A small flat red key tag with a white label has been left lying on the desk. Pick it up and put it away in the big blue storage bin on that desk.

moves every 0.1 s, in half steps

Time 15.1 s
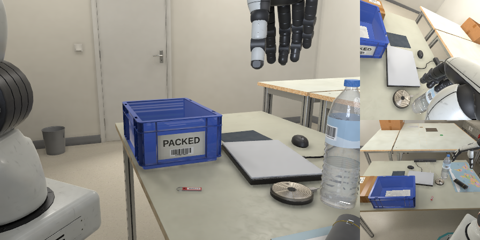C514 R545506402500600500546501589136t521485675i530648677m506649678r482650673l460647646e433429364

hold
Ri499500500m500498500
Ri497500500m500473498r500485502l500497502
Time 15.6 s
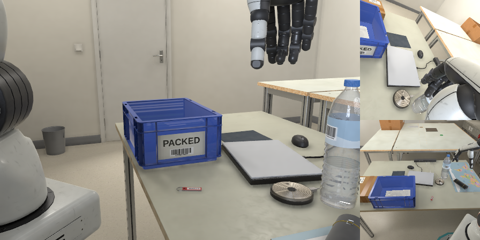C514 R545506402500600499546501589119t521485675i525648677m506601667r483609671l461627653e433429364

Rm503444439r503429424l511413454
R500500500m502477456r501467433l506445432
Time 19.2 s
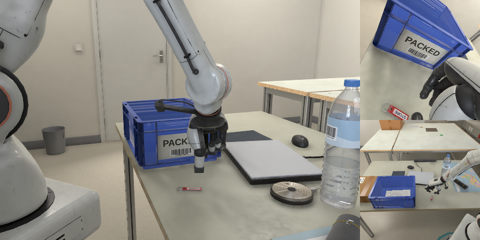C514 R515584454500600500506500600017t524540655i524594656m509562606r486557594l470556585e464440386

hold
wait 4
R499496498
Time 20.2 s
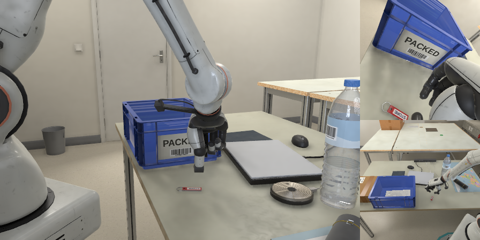C514 R515584453500600500506500600017t524540655i524594656m509562606r486557594l470556585e464439386

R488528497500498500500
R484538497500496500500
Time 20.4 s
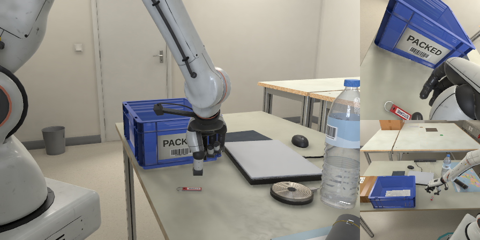C514 R514587453500600500505500600017t524540655i524594656m509562606r486557594l470556585e465440387

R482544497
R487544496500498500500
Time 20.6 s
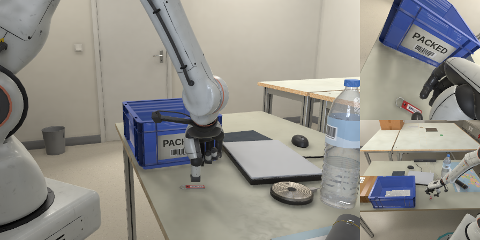C514 R512592453500600500504500600017t524540655i524594656m509562606r486557594l470556585e468442389

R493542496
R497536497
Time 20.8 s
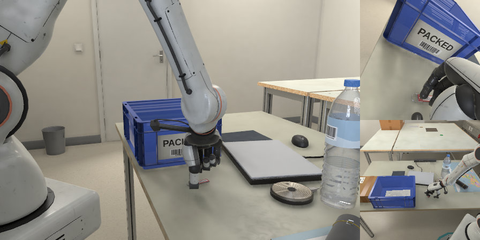C514 R511597453499600500504500600017t524540655i524594656m509562606r486557594l470556585e471445391

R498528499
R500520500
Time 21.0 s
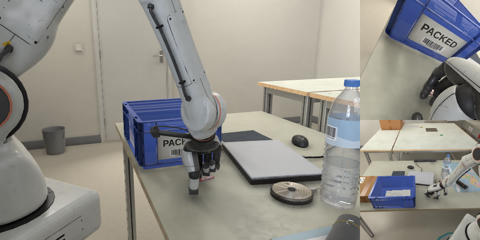C514 R511600453499600500504500600017t524540655i524594656m509562606r486557594l470556585e473446392

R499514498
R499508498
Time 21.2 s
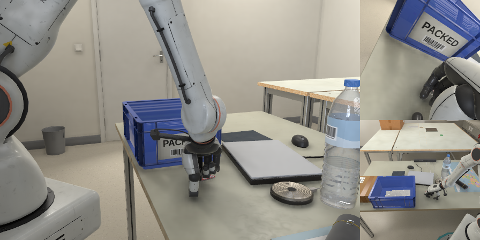C514 R511601453499600500504500600016t524540654i525593655m509562606r486557594l470556585e474447393

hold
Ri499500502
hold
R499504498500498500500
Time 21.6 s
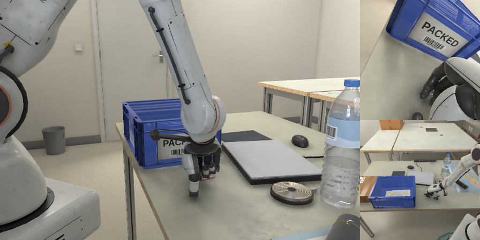C514 R511601453500600500504500600016t524540654i524593655m509562606r486557594l470556585e473447393

R499488498500492500500
R499470498500486500500i499501502
